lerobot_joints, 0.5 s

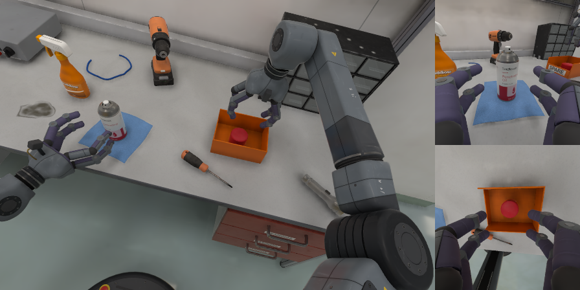R joints 76 41 -65 64 -101 95 -73, 740 -240 165, 3 12 -99, 5 -99 -11, 80, tips 22 -49 175, 22 49 176, -22 49 176, -22 -49 176. L joints -36 41 2 122 -127 -6 -109, 571 205 103, 95 -30 -5, -30 -96 0, 100, tips 22 60 176, 22 -59 176, -22 -60 176, -22 59 176. Torso joints 690. Camera 223 -178 707, 57 1 -82, 22 -97 14
{"right_j1.pos": 75.7, "right_j2.pos": 41.0, "right_j3.pos": -64.6, "right_j4.pos": 63.8, "right_j5.pos": -101.0, "right_j6.pos": 95.3, "right_j7.pos": -73.0, "right_grip.pos": 53, "right_thumb_x.pos": 22.1, "right_thumb_y.pos": -49.4, "right_thumb_z.pos": 175.4, "right_index_x.pos": 22.1, "right_index_y.pos": 49.5, "right_index_z.pos": 175.6, "right_middle_x.pos": -22.1, "right_middle_y.pos": 49.3, "right_middle_z.pos": 175.7, "right_ring_x.pos": -22.1, "right_ring_y.pos": -49.1, "right_ring_z.pos": 175.7, "left_j1.pos": -36.0, "left_j2.pos": 40.9, "left_j3.pos": 2.1, "left_j4.pos": 122.3, "left_j5.pos": -127.2, "left_j6.pos": -6.5, "left_j7.pos": -108.6, "left_grip.pos": 66, "left_thumb_x.pos": 21.9, "left_thumb_y.pos": 59.8, "left_thumb_z.pos": 176.3, "left_index_x.pos": 22.1, "left_index_y.pos": -59.4, "left_index_z.pos": 176.0, "left_middle_x.pos": -22.1, "left_middle_y.pos": -59.5, "left_middle_z.pos": 175.9, "left_ring_x.pos": -22.1, "left_ring_y.pos": 59.3, "left_ring_z.pos": 175.6, "t1.pos": 690.3}

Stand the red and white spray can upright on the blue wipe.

{"right_j1.pos": 75.7, "right_j2.pos": 41.0, "right_j3.pos": -64.7, "right_j4.pos": 63.8, "right_j5.pos": -101.1, "right_j6.pos": 95.3, "right_j7.pos": -73.0, "right_grip.pos": 53, "right_thumb_x.pos": 22.2, "right_thumb_y.pos": -49.4, "right_thumb_z.pos": 175.4, "right_index_x.pos": 22.1, "right_index_y.pos": 50.5, "right_index_z.pos": 175.5, "right_middle_x.pos": -22.1, "right_middle_y.pos": 49.3, "right_middle_z.pos": 175.8, "right_ring_x.pos": -22.1, "right_ring_y.pos": -49.5, "right_ring_z.pos": 175.7, "left_j1.pos": -48.3, "left_j2.pos": 43.2, "left_j3.pos": 10.9, "left_j4.pos": 130.0, "left_j5.pos": -124.7, "left_j6.pos": -8.6, "left_j7.pos": -108.0, "left_grip.pos": 66, "left_thumb_x.pos": 21.9, "left_thumb_y.pos": 59.7, "left_thumb_z.pos": 176.3, "left_index_x.pos": 22.1, "left_index_y.pos": -60.2, "left_index_z.pos": 175.7, "left_middle_x.pos": -22.1, "left_middle_y.pos": -60.4, "left_middle_z.pos": 175.6, "left_ring_x.pos": -22.1, "left_ring_y.pos": 59.9, "left_ring_z.pos": 175.4, "t1.pos": 690.3}
